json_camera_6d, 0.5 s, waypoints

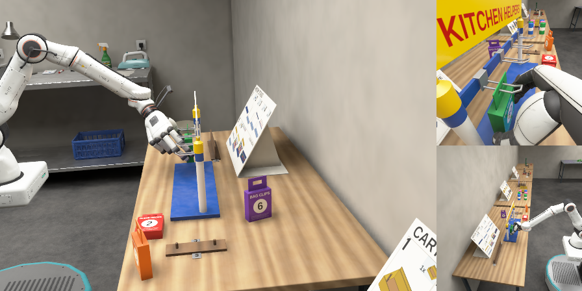R -116 19 1644, 65 71 26, 6 29 -96, 78, tips 21 16 177, 34 114 178, 9 114 178, -15 61 80, -31 60 73. Base. Camera 616, -5 -95 -31
{"arm": {"position": [-0.116, 0.019, 1.644], "rotation": [0.756, -0.639, -0.142, 0.063, 0.287, -0.956], "gripper": 0.078, "thumb": [0.021, 0.016, 0.177], "index": [0.034, 0.114, 0.178], "middle": [0.009, 0.114, 0.178], "ring": [-0.015, 0.061, 0.080], "little": [-0.031, 0.060, 0.073]}, "base": [0.000, 0.000, 0.000]}

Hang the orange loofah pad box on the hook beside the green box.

{"arm": {"position": [-0.129, 0.011, 1.641], "rotation": [0.756, -0.639, -0.142, 0.063, 0.287, -0.956], "gripper": 0.084, "thumb": [0.021, 0.013, 0.177], "index": [0.034, 0.119, 0.178], "middle": [0.009, 0.119, 0.178], "ring": [-0.015, 0.059, 0.090], "little": [-0.030, 0.056, 0.080]}, "base": [0.000, 0.000, 0.000]}
